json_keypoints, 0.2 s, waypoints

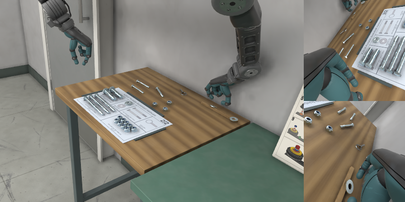R 554 -174 33, 11 0 -99, -2 100 0, 25, tips 17 19 106, 17 75 108, 7 43 74, -10 40 66. L 182 246 129, -8 5 -100, -84 54 9, 4, tips 15 -33 124, 16 -61 126, 6 -44 74, -10 -40 66. Base. Camera -296 -847 568, 55 70 -46, 80 -59 5
{"right": {"points": [541.4, -174.5, 152.6, 554.9, -196.5, 33.3, 554.0, -151.9, 33.3], "thumb": [16.6, 19.4, 106.2], "index": [16.5, 74.8, 108.1], "middle": [6.6, 43.1, 73.8], "ring": [-9.7, 40.3, 65.5]}, "left": {"points": [191.6, 239.5, 248.1, 171.9, 252.4, 129.8, 192.4, 239.2, 127.5], "thumb": [15.1, -33.0, 124.2], "index": [15.7, -61.0, 125.5], "middle": [6.2, -43.9, 74.1], "ring": [-9.8, -39.9, 65.7]}, "base": [0.0, 0.0, 0.000]}

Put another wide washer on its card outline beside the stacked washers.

{"right": {"points": [545.3, -156.8, 122.9, 560.2, -178.7, 3.7, 559.3, -133.4, 3.9], "thumb": [16.3, 18.7, 106.8], "index": [16.5, 74.8, 108.0], "middle": [6.7, 43.4, 73.4], "ring": [-9.7, 40.6, 64.9]}, "left": {"points": [191.5, 240.1, 248.2, 171.8, 253.0, 129.9, 192.3, 239.9, 127.6], "thumb": [15.3, -33.2, 124.3], "index": [15.6, -60.2, 125.5], "middle": [6.0, -43.1, 74.0], "ring": [-9.9, -40.5, 65.1]}, "base": [0.0, -0.1, 0.000]}
